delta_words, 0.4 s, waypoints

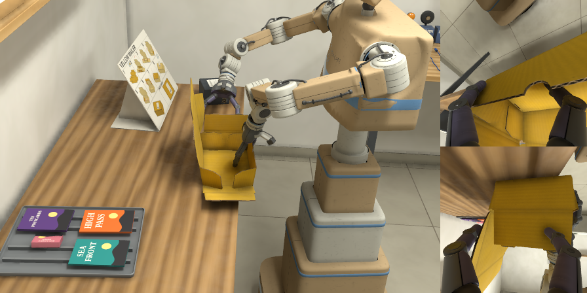R 24 925 1861, -16 53 -83, 98 3 -17, 112, tips 0 -65 146, 0 64 146. L 117 1019 1771, -18 93 31, -50 18 -85, 103, tips 0 62 145, 0 -58 147. Base. Camera 1048, 2 49 87, 100 -3 0

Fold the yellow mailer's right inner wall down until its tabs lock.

R right 1 down 12 near 25 tipaway 1 cw 10 tipleft 1 close 2t500503500i500501500 L right 2 down 8 tipaway 2 ccw 1 tipright 2 close 15t500495501i500504500 B500500500
